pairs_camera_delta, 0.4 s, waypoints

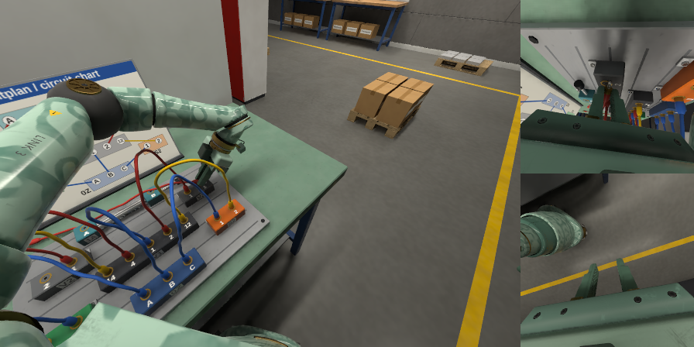R 444 143 301, -1 67 74, 81 -43 40, 34. L -181 17 568, -56 75 36, 48 64 -60, 13. Base. Head 12 47. Camera 497, 0 -68 -74

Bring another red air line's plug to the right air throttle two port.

R: position x=-1 y=+0 z=+0 rotation rx=-0.3 ry=+0.2 rz=-0.2 | L: position x=-3 y=-1 z=+5 rotation rx=+0.3 ry=-0.2 rz=+0.3 grip=-13 | base forward=+0 left=+0 turn_left=-0.1 | head pan=-0.1 tilt=+0.0
